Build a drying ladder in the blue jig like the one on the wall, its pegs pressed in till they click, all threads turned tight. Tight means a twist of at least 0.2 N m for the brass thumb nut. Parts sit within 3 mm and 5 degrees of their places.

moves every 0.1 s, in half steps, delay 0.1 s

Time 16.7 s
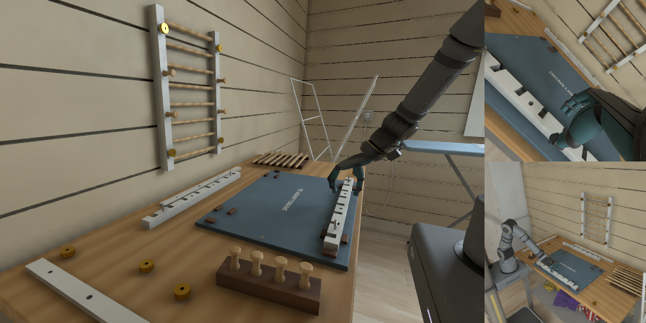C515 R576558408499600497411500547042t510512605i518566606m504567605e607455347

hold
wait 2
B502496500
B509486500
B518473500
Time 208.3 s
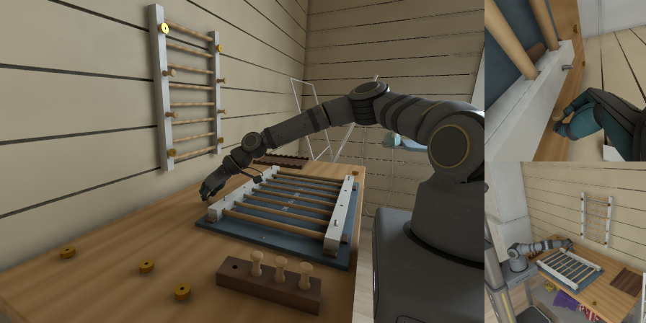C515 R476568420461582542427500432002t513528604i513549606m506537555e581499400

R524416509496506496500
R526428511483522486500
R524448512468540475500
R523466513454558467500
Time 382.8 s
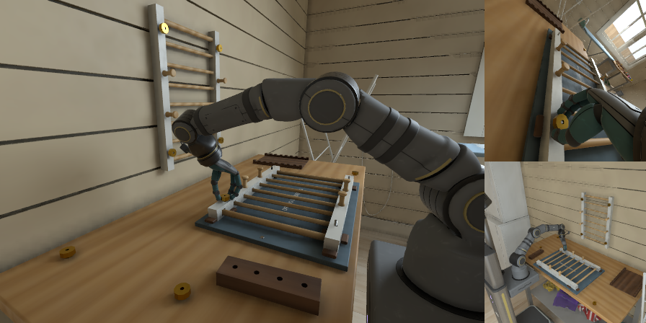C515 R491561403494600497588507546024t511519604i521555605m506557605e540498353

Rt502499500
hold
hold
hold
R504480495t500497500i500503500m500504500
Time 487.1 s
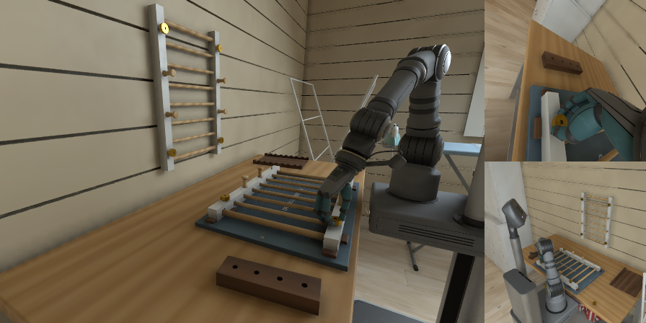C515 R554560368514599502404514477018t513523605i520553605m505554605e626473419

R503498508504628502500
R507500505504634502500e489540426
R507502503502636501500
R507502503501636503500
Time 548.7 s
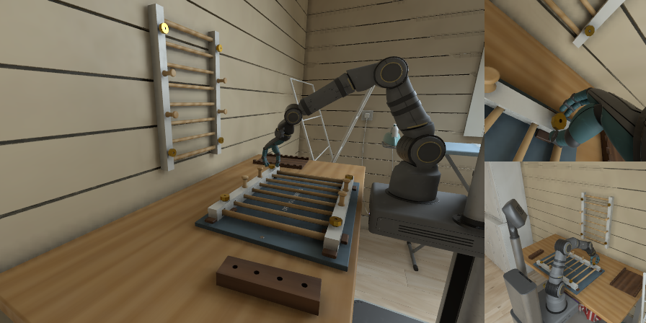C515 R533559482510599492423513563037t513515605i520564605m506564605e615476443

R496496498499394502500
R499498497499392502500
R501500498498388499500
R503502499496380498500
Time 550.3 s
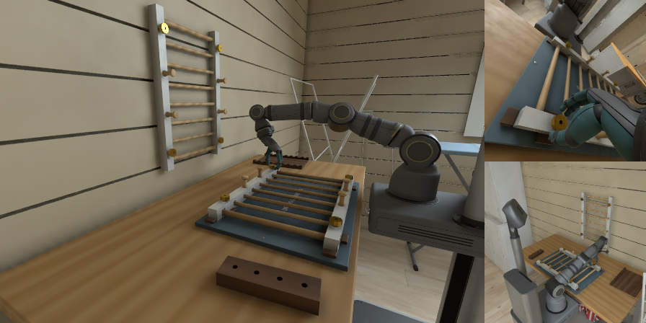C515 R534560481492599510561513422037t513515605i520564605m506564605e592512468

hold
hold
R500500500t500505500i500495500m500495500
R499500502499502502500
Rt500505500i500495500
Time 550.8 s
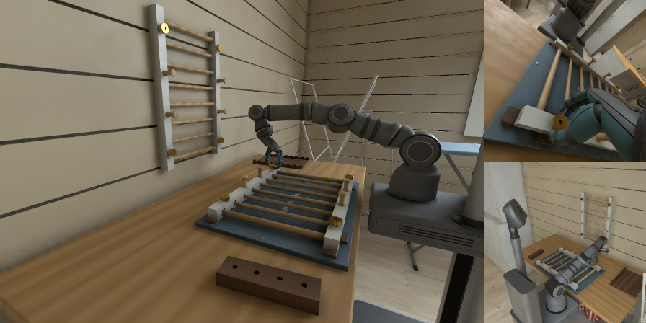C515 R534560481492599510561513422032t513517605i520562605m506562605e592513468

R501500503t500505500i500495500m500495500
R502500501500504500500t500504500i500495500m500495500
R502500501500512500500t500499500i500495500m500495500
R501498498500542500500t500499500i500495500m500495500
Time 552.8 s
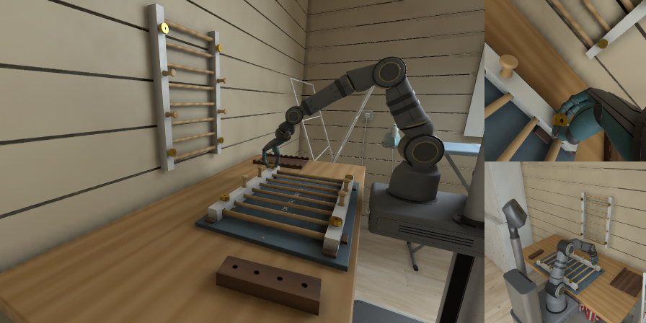C515 R533560482511599492418513555019t512523604i520555605m505554605e617476448

R503496503503612499500
R504500500503622499500
R504502495503628499500
R505502493502632501500
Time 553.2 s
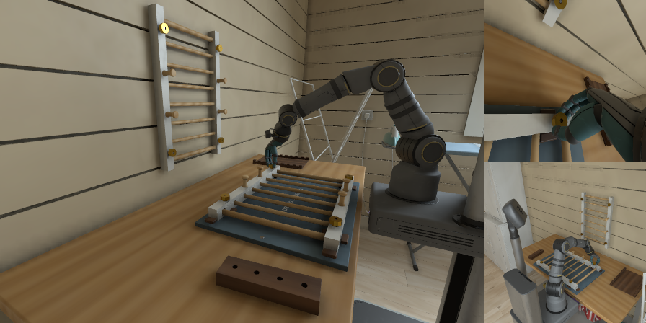C515 R533560482503599487476513596019t513523604i520555605m505554605e610478439

R506502492500634500500
R505502493500634500500
R504502495498634499500
R503502497498634499500
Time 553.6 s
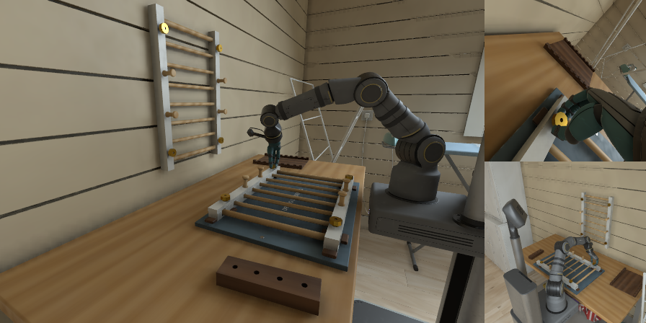C515 R534560481491599491565513575018t514524604i520555605m505554605e594492436

R503500499497632501500
R502500501498622499500t501518495i498488497
R501498503498606499500t500516495i498489497m500493497
R501498503498568499500t501518495i498488497m500492497
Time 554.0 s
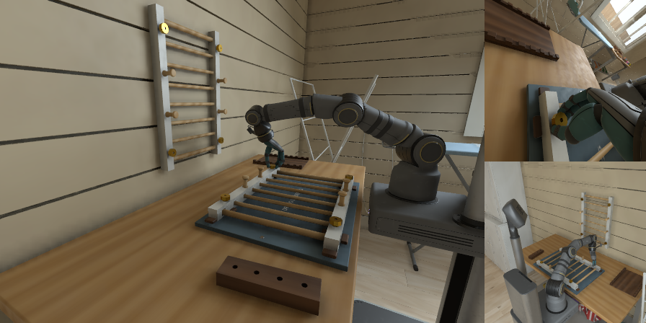C515 R534560481487599499599513507018t513523604i520554605m505553605e586507447

R502498501500532500500t502519494
R502498501t502514497i499493498m500495498
hold
hold
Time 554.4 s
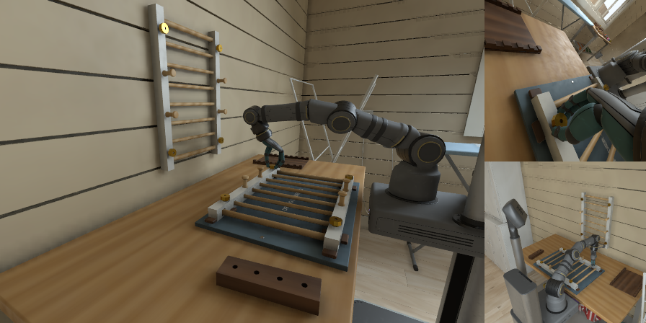C515 R534560481487599501599513493019t512522605i521554606m506553605e585510449

Rt501507498i499496499m500498499
Rt500501500i499500500m500499500
R502498501500498500500t500499500i500501500m500501500
R502498501500490500500t500499500i500502500m500502500
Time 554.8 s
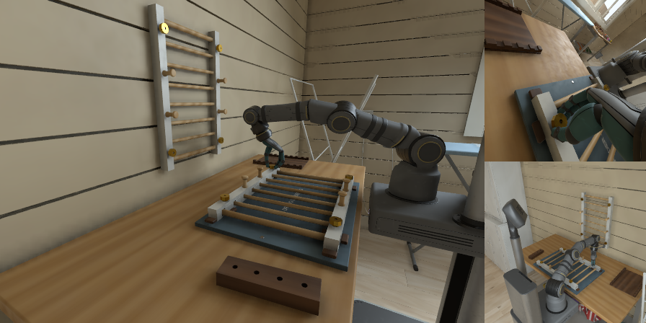C515 R534560482487599501599513493021t512520605i520554606m506554605e585510449

R502498501500460500500t500499500i500503500m500503500
R504496502499426502500t500498499i500503500m500503500
R504496500499396502500t500493499i500508500m500508500
R502496501500380500500t501495500
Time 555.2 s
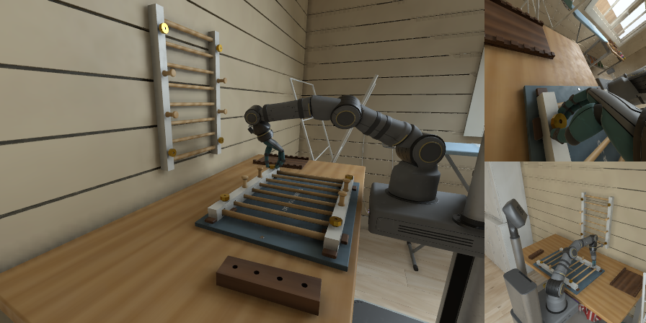C515 R534560482487599497596514523026t512518605i520558606m506557605e587506445

R500498500503372499500t501497500
R497498501502370501500t501500500
R497498501500368500500
R497496503500368500500
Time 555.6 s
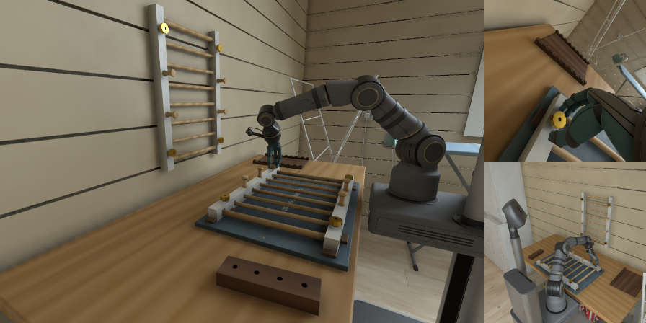C515 R534560481493599489550513586036t513514604i520564606m506563605e596491436

R497496503500370500500
R496496505500370500500
R495496507500374500500
R494494508499378502500
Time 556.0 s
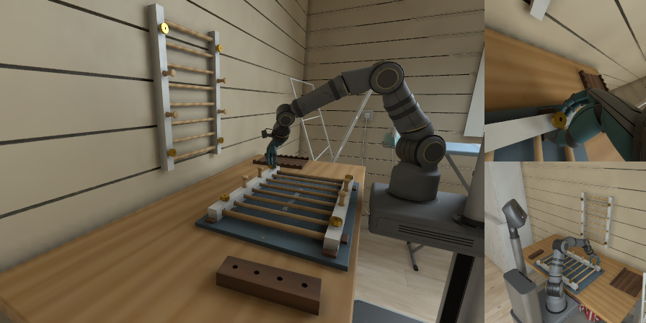C515 R534559481505599487469514594036t513515604i520564606m506563605e608480437

R495494507499384502500
R496496505499390502500
R496496500499394502500
R494496498499396502500
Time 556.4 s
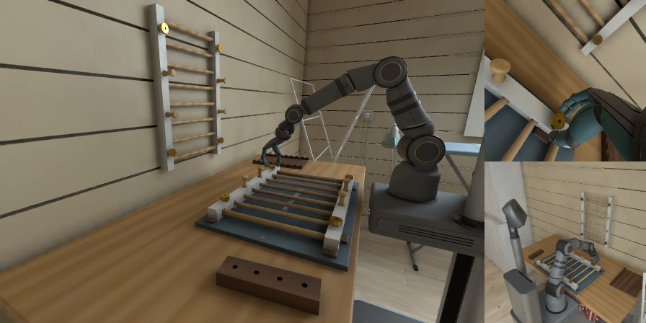C515 R533559482512599494414513549036t513515604i520564606m506563605e616476446

R497498497499392502500
R499500497498386499500
R503502499498378499500
R506504502497372501500
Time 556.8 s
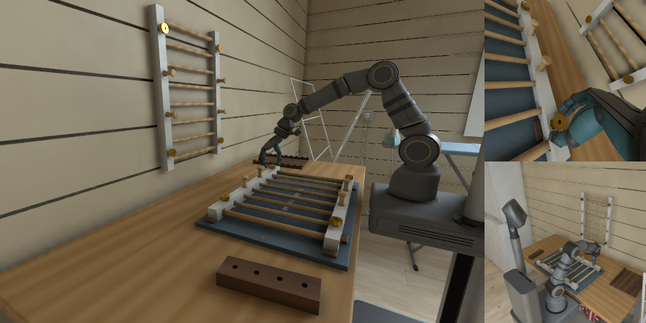C515 R533558482513599504403514482036t513515604i520564606m506563605e618478457

R508506501497370501500
R506506500497370501500
R504504500498370499500
R504502500500370500500
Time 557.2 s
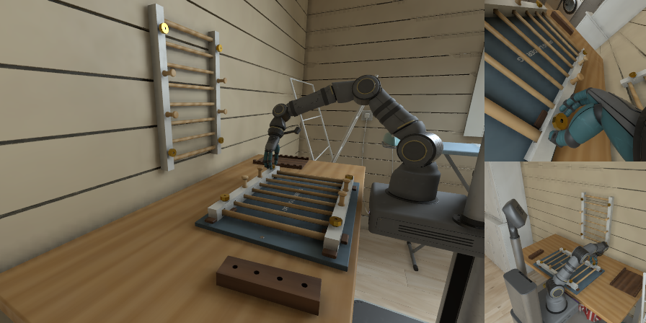C515 R534559482506599511447513416036t513515604i520564606m506563605e613488470

R503502497500370500500
R502502494500370500500
R501502498501380498500
R500502500501396498500
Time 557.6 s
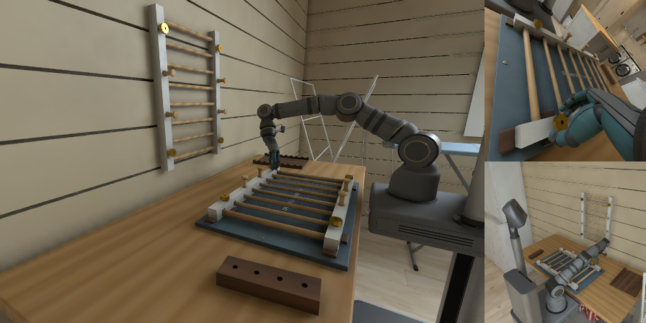C515 R534560482495599512526513404036t513515604i520564606m506563605e601503473

R500500500501432498500
hold
R500498500
hold
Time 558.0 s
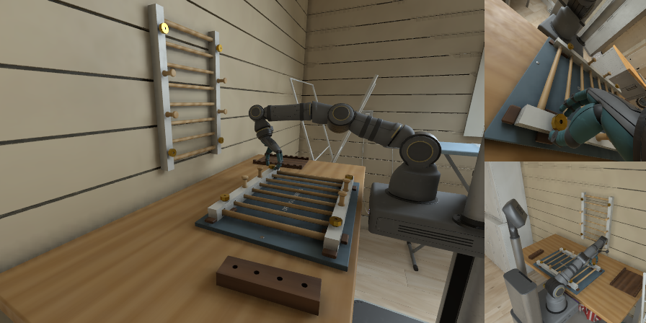C515 R534560482492599510561513422036t513515604i520564606m506563605e592512468

hold
Rt500503500i500496500m500498500
R499500502t500505500i500494500m500495500
R499500502502502501500t500505500i500494500
Rt500505500i500494500m500495500
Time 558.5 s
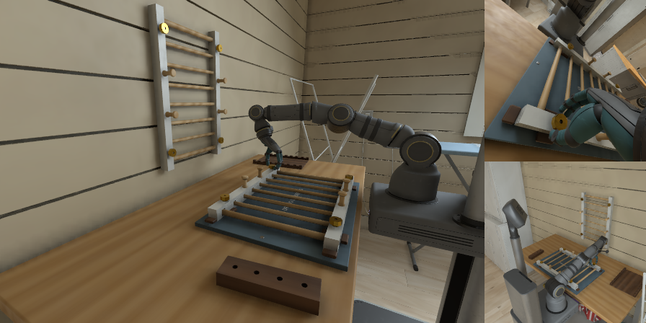C515 R533560482492599510561513422032t513517604i520561606m506561605e592513468

R502498501500504500500t500504500i500494500m500495500
R502498501500512500500t500504500i500494500m500495500
R503498499500542500500t500499500i499498500m500495500
R503498497500576500500t500501500i499497499m500499500
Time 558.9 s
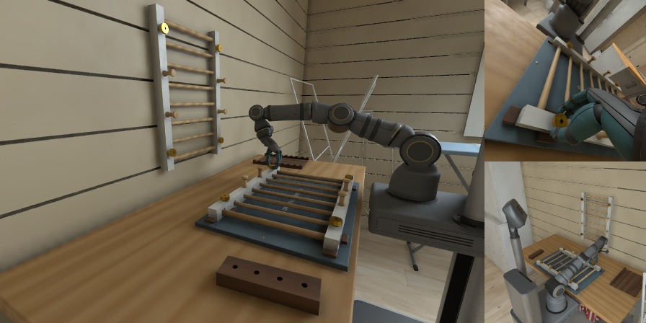C515 R533560482492599511558514420022t513520605i521555606m506556605e592512468

R503500499499606502500t501509498i499494498m499497499
R501500503499624502500t502517495i499492497m499494497
R500500504499632502500t502521493i499491497m499492496
R500500506497634501500t503519494m500491496
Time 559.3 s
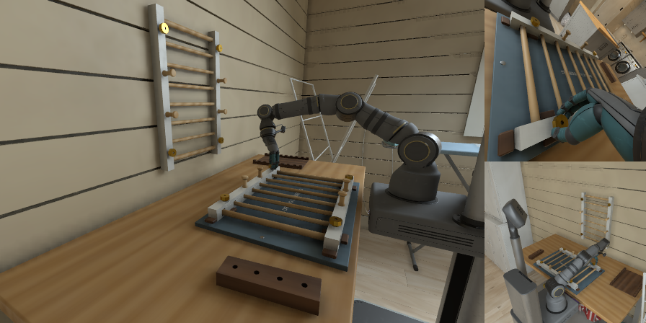C515 R534560481499599514504514401019t512521604i520552605m505555605e603500473

R497498507499634502500m500490496
R497498507500634500500
R496496505500634500500
R496494505500632500500i498491497
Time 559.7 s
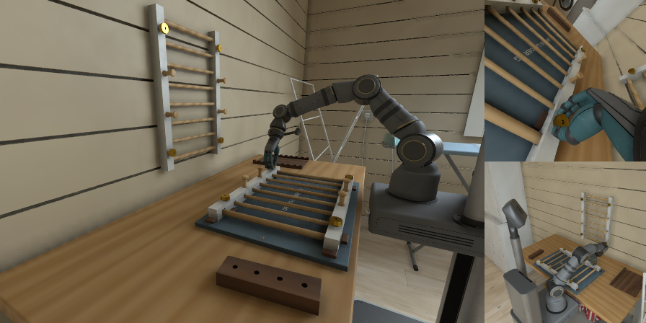C515 R533560482510599509428513432018t513523604i521552605m505555605e615486469

R496494505501622503500
R496492505502612501500t502516496i498492498
R498492504502604501500t502518495i498491497
R498494506500602500500
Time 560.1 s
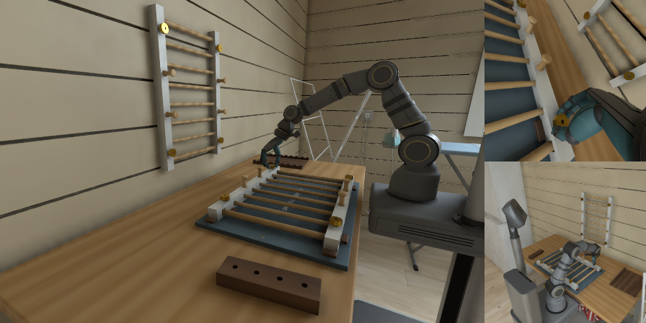C515 R533560482513599499402513512018t513523604i521553605m506555605e618476453

R500494506499600502500i498490497
R501496507499600502500
R504496506502604501500t500512496i498493498m500493497
R505496504502606501500
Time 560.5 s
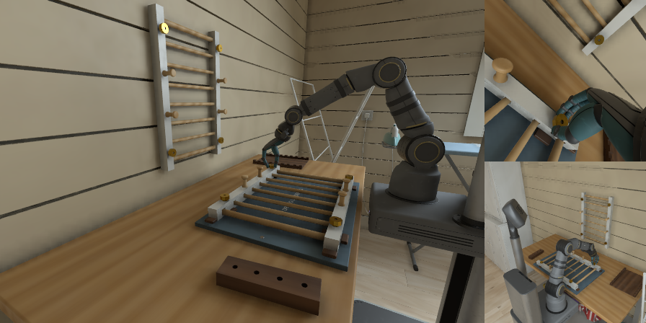C515 R533560482510599491423513562018t513523604i521552605m505555605e616476445

R506496502502590501500t500514496m499492497
R506498502500568500500t501517495i498492497m499491496
R504500500500552500500t501519494i498491497m499490496
R505500498500546500500
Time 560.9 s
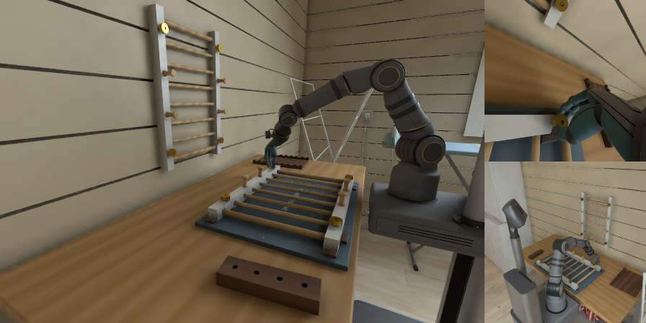C515 R533559482504599488469513594018t513522604i520552605m505555605e610479438

R505500498500544500500
R504502495498550499500
R504504495498576499500
R505504493498606499500
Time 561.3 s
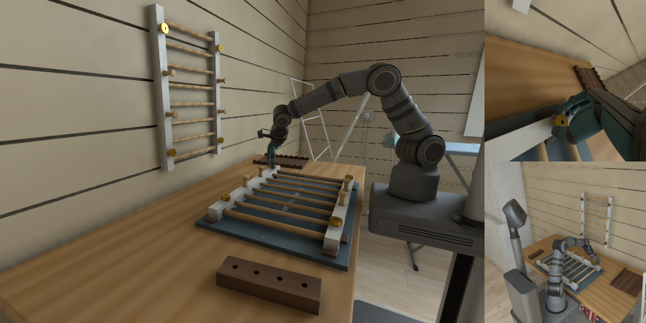C515 R533560482500599488498512599018t513523604i520552605m505555605e605482435

R505504493498626499500
R507504494497632501500
R506502496497634501500
R506502496497632501500
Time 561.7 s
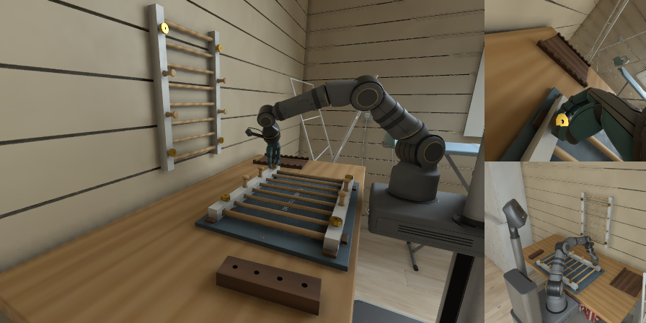C515 R533560482491599491565513575018t513523604i520553605m505555605e594493436

R503502497498624499500
R501500498496606498500
R499500497496570498500
R500500500497532501500t499514496i499492498m500491497
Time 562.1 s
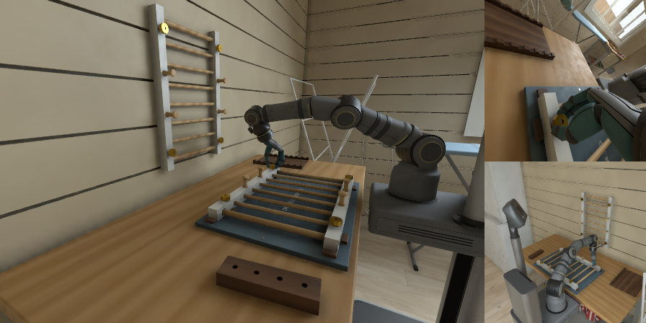C515 R534560482487599501599513507018t513523604i520553605m505555605e586508446

R501500498t499512497m500492497
Rt499514496m500491497
Rt500517495i498491497m500490496
R500498500500500500500t500518494
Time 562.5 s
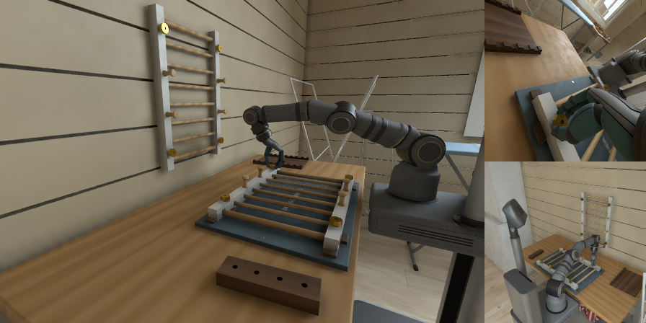C515 R534560482487599502599513492018t513522604i521552606m506555605e585510449

hold
hold
hold
R500500500499498502500t500515496i498493498m499492497
R498500499499496502500t500506499i499497499m499496499
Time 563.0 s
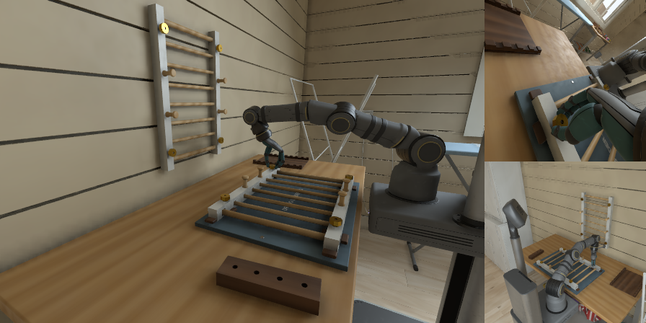C515 R534560482487599502599513492018t513523604i521552606m506555605e585511449

Rt500499500i500501500m500501500
R498498499497488501500t500499500
R503498499497460501500t500499500i500502500m501502500
R504496500499424502500t499498500i500502500m500502500
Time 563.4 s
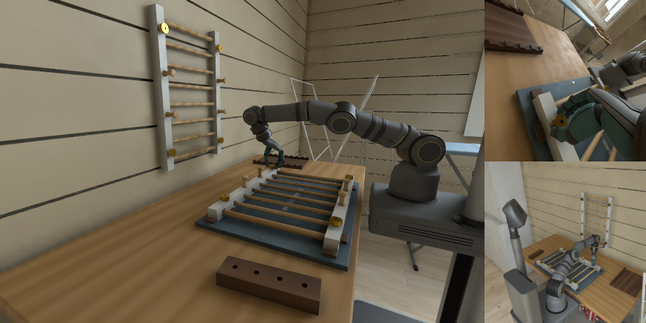C515 R533560482487599501599513496022t514521605i521554606m506556605e585510449

R504496500500392500500t499496500i500504500m500504500
R503496499500376500500t499493500i499510500m500507500
R500498500500368500500i499508500m500506500
R497498501502364501500t500498500
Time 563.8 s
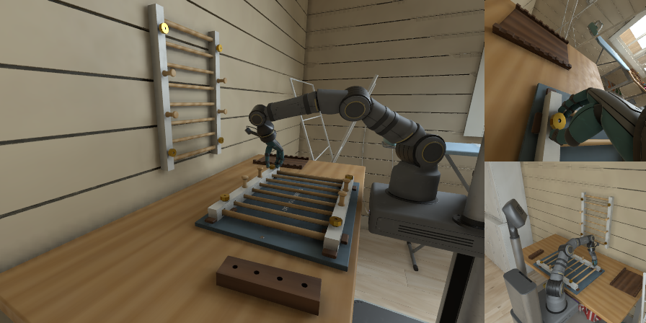C515 R534560481490599491574514566036t513514605i520563606m506563605e592495437

R497498501502364501500m499501500
R497498501503366499500
R497496503501366498500
R498496506500368500500
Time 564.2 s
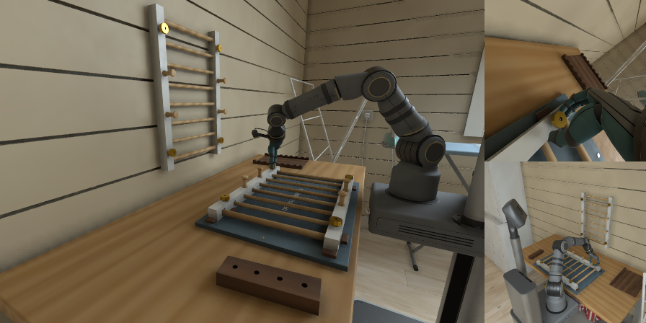C515 R533560481499599487509513599037t513515605i520564606m505564606e602485434

R497494507500372500500
R497494507499376502500
R495494507500384500500
R496496505500390500500
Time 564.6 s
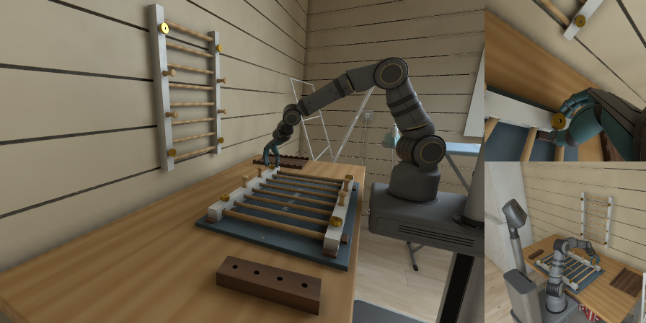C515 R533559482509599490434513574036t513515605i520564606m505564606e613477440

R496496500500394500500
R495496496499394502500
R497498497497390501500
R501500498498382499500
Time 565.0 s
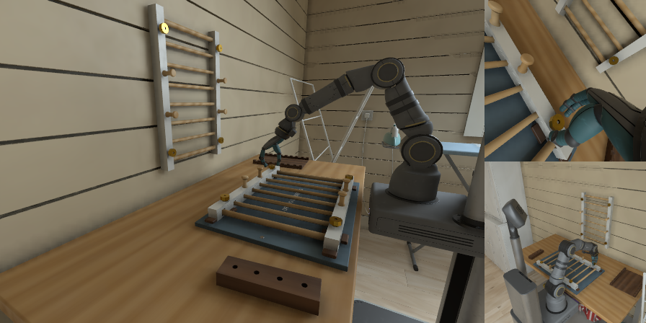C515 R533558482513599500402513516036t513515605i520564606m505564606e618476451

R504504500496376498500
R506504500496370500500
R506506500497368501500
R506506502497366501500
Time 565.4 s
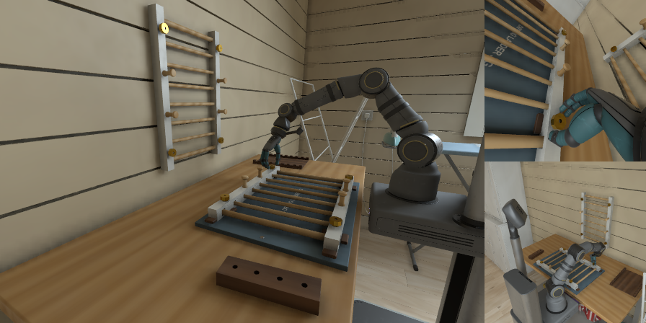C515 R533559482511599509420514441036t513515605i520564606m505564606e616482465

R504504500500368500500
R503502497500368500500
R502500494501368498500
R502502496501370498500
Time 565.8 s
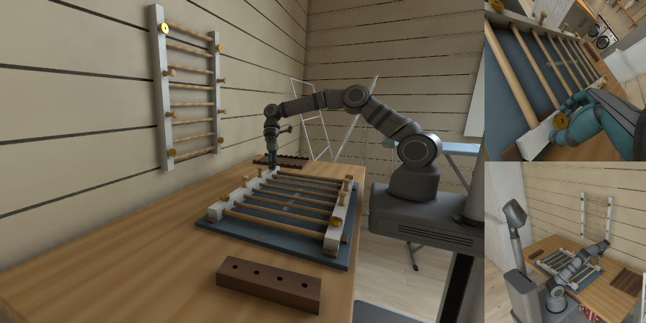C515 R534560482500599514492514401036t513515605i520564606m505564606e606496473

R501502498501378498500
R500502500501394498500
R500502500501432498500
hold
